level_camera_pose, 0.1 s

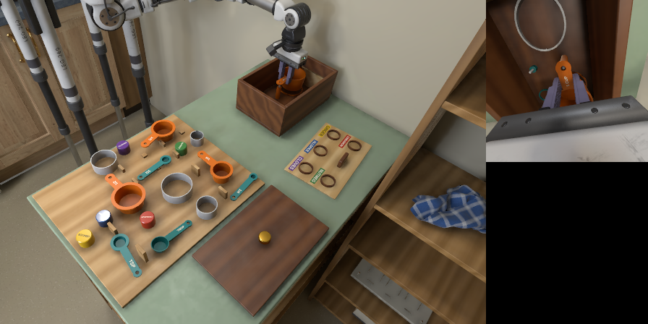R 197 683 990, 0 100 0, -73 0 68, 23. Base. Camera 770, 5 76 65, 100 -7 0
R549671497500600500427500568023 B500500500

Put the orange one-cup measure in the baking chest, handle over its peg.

R549672497500600500427500568018
